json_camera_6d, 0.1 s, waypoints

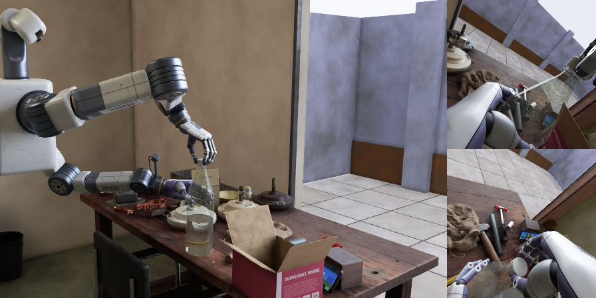R -77 38 1567, -1 98 19, 99 4 -14, 23, tips 15 33 123, 21 72 125, 4 68 125, -12 65 122, -28 67 109. L -79 167 1594, 70 42 -58, -67 12 -73, 81, tips 14 0 126, 19 -97 126, 3 -94 127, -14 -95 123, -28 -95 107. Base. Camera 661, 1 -98 -18
{"right": {"position": [-0.077, 0.038, 1.567], "rotation": [0.146, -0.183, 0.972, 0.989, 0.035, -0.142], "gripper": 0.023, "thumb": [0.015, 0.033, 0.123], "index": [0.021, 0.072, 0.125], "middle": [0.004, 0.068, 0.125], "ring": [-0.012, 0.065, 0.122], "little": [-0.028, 0.067, 0.109]}, "left": {"position": [-0.079, 0.167, 1.594], "rotation": [0.233, -0.902, -0.364, -0.675, 0.119, -0.728], "gripper": 0.081, "thumb": [0.014, 0.000, 0.126], "index": [0.019, -0.097, 0.126], "middle": [0.003, -0.094, 0.127], "ring": [-0.014, -0.095, 0.123], "little": [-0.028, -0.095, 0.107]}, "base": [0.000, 0.000, 0.000]}

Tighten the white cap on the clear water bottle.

{"right": {"position": [-0.079, 0.038, 1.567], "rotation": [0.598, -0.133, 0.790, 0.801, 0.111, -0.588], "gripper": 0.009, "thumb": [0.020, 0.067, 0.105], "index": [0.020, 0.051, 0.119], "middle": [0.005, 0.053, 0.120], "ring": [-0.012, 0.065, 0.122], "little": [-0.028, 0.067, 0.109]}, "left": {"position": [-0.080, 0.165, 1.594], "rotation": [0.234, -0.902, -0.364, -0.668, 0.123, -0.734], "gripper": 0.067, "thumb": [0.018, -0.023, 0.127], "index": [0.021, -0.089, 0.129], "middle": [0.004, -0.083, 0.126], "ring": [-0.014, -0.092, 0.123], "little": [-0.028, -0.095, 0.107]}, "base": [0.000, 0.000, 0.000]}
